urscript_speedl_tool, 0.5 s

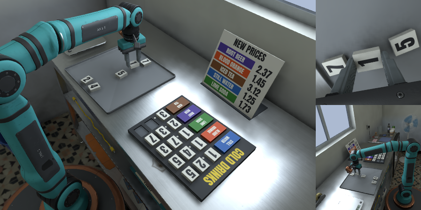R -111 683 961, 0 100 0, -84 0 -54, 43. Camera 730, 0 70 71, 100 0 0

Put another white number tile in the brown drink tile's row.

speedl(in_tool([0.238, 0.069, -0.038, -0.01, 0.00, 0.98]), a=5)
rq_move(179)
